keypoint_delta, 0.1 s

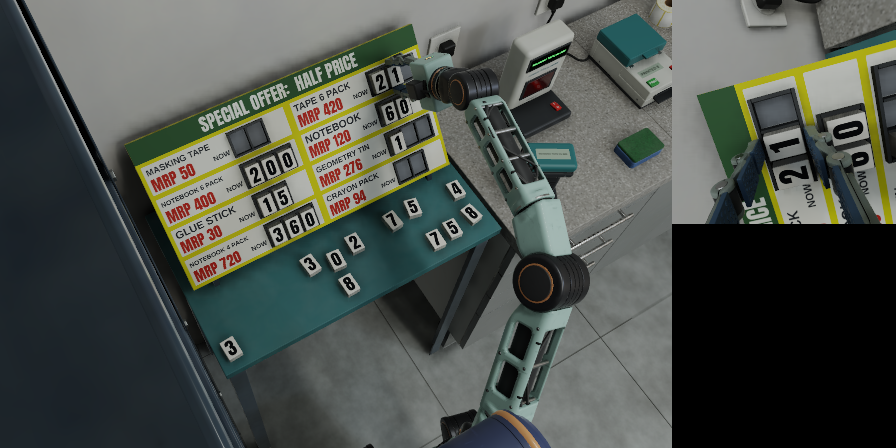R 148 1094 962, -37 65 67, 32 76 -56, 50. Base. Camera 1334, 1 87 48, 100 -2 0

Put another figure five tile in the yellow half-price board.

R507487488499502500500502499 B500500500
